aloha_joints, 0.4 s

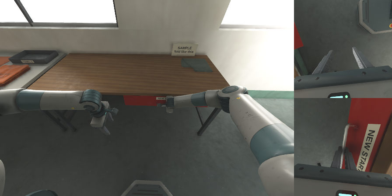R joints 74 19 -122 72 -142 41 2, 777 -152 675, 57 0 -82, 82 0 57, 12. L joints 78 53 -97 134 -113 83 -7, 452 238 863, 11 0 -99, -99 0 -11, 72. Torso joints 718. Base. Head 2 46. Camera 135 4 1444, 69 2 -72, 4 -100 0
[1.358, 0.930, -1.687, 2.339, -1.972, 1.440, -0.128, 0.56, 1.297, 0.338, -2.125, 1.251, -2.475, 0.718, 0.040, 0.09, 0.718, 0.000, 0.000, 0.000, 0.035, 0.803]

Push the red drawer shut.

[1.358, 0.929, -1.688, 2.336, -1.971, 1.439, -0.130, 0.56, 1.295, 0.339, -2.120, 1.248, -2.473, 0.718, 0.039, 0.06, 0.718, 0.000, 0.000, 0.000, 0.038, 0.804]
